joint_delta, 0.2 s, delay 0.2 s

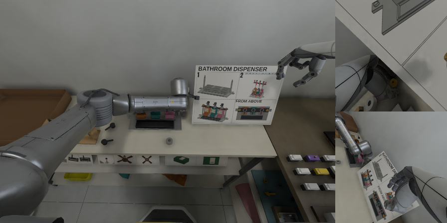R joints 103 104 -104 123 104 -42 0, 549 -416 327, 0 0 -100, 82 57 0, 36, tips 14 24 134, 26 77 136, 7 77 135, -11 43 71. L joints 64 15 -83 72 31 -56 73, 719 -86 15, 0 0 -100, -96 26 0, 37, tips 14 -24 134, 26 -77 135, 7 -77 136, -11 -43 71. Torso joints 783. Base. Head 1 51. Camera 132 -2 652, 63 1 -78, 2 -100 0

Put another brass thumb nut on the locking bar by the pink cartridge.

R500500500500500500500501t500501500i500500500m501499500r500500500 L498498499496497503501496t501496500i500502500m500504500r500500500 B500500500
